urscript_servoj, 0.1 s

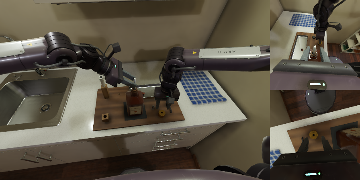R joints 109 43 -119 108 -72 14 -19, 431 -197 95, -11 3 -99, 14 99 1, 46. L joints 113 40 -110 109 -29 27 85, 477 -43 260, 0 -75 -66, -100 0 0, 35. Torso joints 814. Base. Camera 132 -10 611, 64 -8 -76, -12 -99 0
servoj([1.8989, 0.7587, -2.0805, 1.8933, -1.2622, 0.2471, -0.3346]) # right
rq_move(149) # right
servoj([1.9658, 0.7066, -1.9247, 1.8937, -0.5070, 0.4692, 1.4898]) # left
rq_move(174) # left
set_torso([0.814])
set_base([0.000, 0.000, 0.0000])

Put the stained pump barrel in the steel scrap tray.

servoj([1.9468, 0.7082, -2.1044, 1.7643, -1.2827, 0.5012, -0.1520]) # right
servoj([1.9726, 0.6825, -1.9300, 1.8863, -0.4938, 0.4646, 1.5086]) # left
rq_move(255) # left
set_base([0.000, 0.000, 0.0003])
